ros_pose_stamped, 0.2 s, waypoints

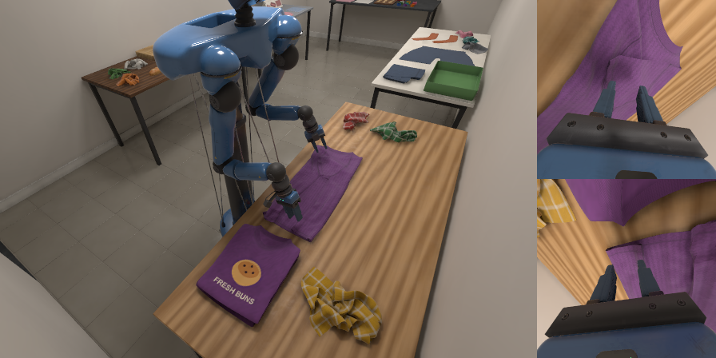R 387 -235 899, 39 -1 -92, -90 17 -39, 39. L 283 248 900, 40 15 -90, 73 54 42, 38. Base. Camera 715 -889 1798, -41 60 -68, 84 54 -4
right_pose: {position: {x: 0.3871, y: -0.2354, z: 0.8990}, orientation: {x: -0.630, y: 0.750, z: -0.131, w: 0.152}}
right_gripper: {position: 0.0387}
left_pose: {position: {x: 0.2829, y: 0.2477, z: 0.8997}, orientation: {x: 0.452, y: 0.864, z: 0.164, w: 0.147}}
left_gripper: {position: 0.0383}
base: {forward: 0.0000, left: 0.0000, turn_left: 0.000}

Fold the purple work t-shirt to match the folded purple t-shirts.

right_pose: {position: {x: 0.3874, y: -0.2353, z: 0.9013}, orientation: {x: -0.629, y: 0.753, z: -0.125, w: 0.148}}
left_pose: {position: {x: 0.2832, y: 0.2480, z: 0.9008}, orientation: {x: 0.453, y: 0.865, z: 0.159, w: 0.147}}
base: {forward: -0.0001, left: 0.0001, turn_left: 0.000}
